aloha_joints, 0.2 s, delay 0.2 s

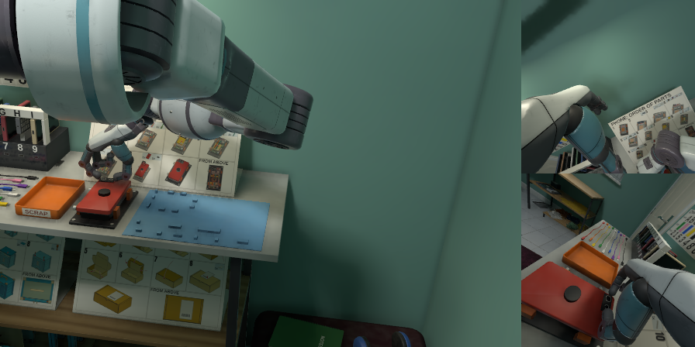R joints 68 29 -78 78 89 -51 -46, 694 6 42, 1 0 -100, 12 99 0, 17, tips 24 32 133, 26 84 135, 9 54 83. L joints 88 23 -55 101 47 -105 58, 726 -4 509, 0 0 -100, -100 0 0, 119, tips 22 14 152, 30 -130 154, 6 -130 154. Torso joints 552. Camera -634 -375 707, 91 -1 -42, 2 -100 7
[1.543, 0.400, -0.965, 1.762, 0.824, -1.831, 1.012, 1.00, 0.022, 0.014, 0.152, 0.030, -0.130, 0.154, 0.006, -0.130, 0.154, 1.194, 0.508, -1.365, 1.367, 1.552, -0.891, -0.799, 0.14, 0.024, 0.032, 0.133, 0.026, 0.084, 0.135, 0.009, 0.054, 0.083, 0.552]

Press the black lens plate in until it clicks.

[1.543, 0.400, -0.965, 1.762, 0.824, -1.832, 1.012, 1.00, 0.022, 0.014, 0.152, 0.030, -0.130, 0.154, 0.006, -0.130, 0.154, 1.195, 0.511, -1.363, 1.368, 1.544, -0.886, -0.780, 0.10, 0.024, 0.035, 0.132, 0.026, 0.079, 0.134, 0.009, 0.055, 0.082, 0.552]
